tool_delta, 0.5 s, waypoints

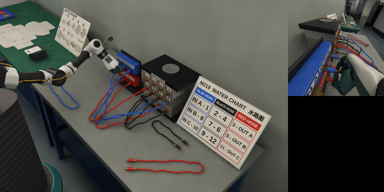R -142 999 1471, 40 87 28, 58 0 -82, 2, tips 17 35 105, 18 60 107, 7 43 69, -10 41 60, -22 40 54. Base. Camera 2010, 1 64 77, 100 -1 0

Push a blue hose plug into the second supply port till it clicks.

R502498501500500500513t500490501i499507501m499500507r500500509l501499505 B500500500
